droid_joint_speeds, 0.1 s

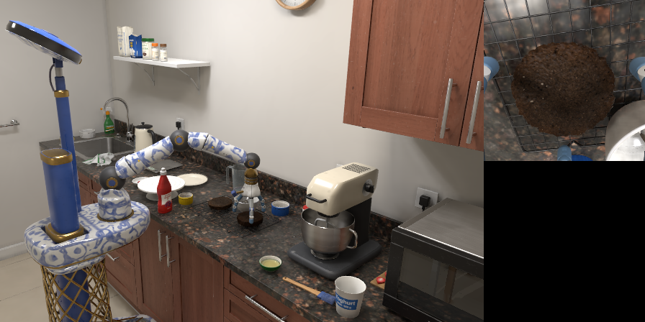R joints 28 56 -20 58 18 70 -98, 536 -371 59, -1 1 -100, 62 78 0, 141, tips 0 -79 147, 68 39 147, -68 39 147. Torso joints 576. Base. Camera -673 -1634 871, 64 70 -31, 74 -67 1

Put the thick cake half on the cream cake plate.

[0.01, 0.07, 0.02, 0.02, 0.01, -0.09, 0.00, 0.01, 0.000, 0.000, 0.000, 0.000, 0.000, 0.000, 0.000, 0.000, 0.000, 0.000, 0.000, 0.000, 0.00]
